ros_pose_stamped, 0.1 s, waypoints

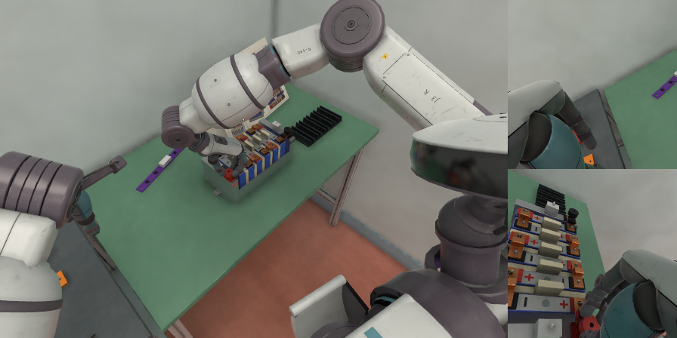R 680 110 153, 0 1 -100, -24 -97 -1, 16, tips 22 39 153, 35 75 155, 9 75 154. L 541 479 348, 1 0 -100, -93 -36 0, 11, tips 22 -36 153, 23 -81 155, 9 -54 93. Base. Camera 101 331 850, 58 -32 -75, -50 -87 -2
right_pose: {position: {x: 0.6798, y: 0.1101, z: 0.1531}, orientation: {x: -0.993, y: 0.119, z: 0.002, w: 0.003}}
right_gripper: {position: 0.0156}
right_thumb: {thumb_x: 0.0217, thumb_y: 0.0392, thumb_z: 0.1534}
right_index: {index_x: 0.0345, index_y: 0.0750, index_z: 0.1549}
right_middle: {middle_x: 0.0086, middle_y: 0.0754, middle_z: 0.1539}
left_pose: {position: {x: 0.5407, y: 0.4791, z: 0.3479}, orientation: {x: 0.823, y: -0.568, z: 0.003, w: 0.000}}
left_gripper: {position: 0.0112}
left_thumb: {thumb_x: 0.0217, thumb_y: -0.0358, thumb_z: 0.1535}
left_index: {index_x: 0.0229, index_y: -0.0805, index_z: 0.1555}
left_middle: {middle_x: 0.0087, middle_y: -0.0543, middle_z: 0.0927}
base: {forward: 0.0000, left: 0.0000, turn_left: 0.000}

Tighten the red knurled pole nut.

right_pose: {position: {x: 0.6805, y: 0.1096, z: 0.1553}, orientation: {x: -0.993, y: 0.116, z: 0.003, w: 0.002}}
right_gripper: {position: 0.0167}
right_thumb: {thumb_x: 0.0222, thumb_y: 0.0397, thumb_z: 0.1535}
right_index: {index_x: 0.0350, index_y: 0.0757, index_z: 0.1550}
right_middle: {middle_x: 0.0086, middle_y: 0.0759, middle_z: 0.1545}
left_pose: {position: {x: 0.5410, y: 0.4789, z: 0.3482}, orientation: {x: 0.823, y: -0.568, z: 0.004, w: 0.000}}
left_gripper: {position: 0.0116}
left_thumb: {thumb_x: 0.0218, thumb_y: -0.0355, thumb_z: 0.1535}
left_index: {index_x: 0.0225, index_y: -0.0803, index_z: 0.1554}
left_middle: {middle_x: 0.0087, middle_y: -0.0543, middle_z: 0.0929}
base: {forward: -0.0004, left: 0.0006, turn_left: 0.001}
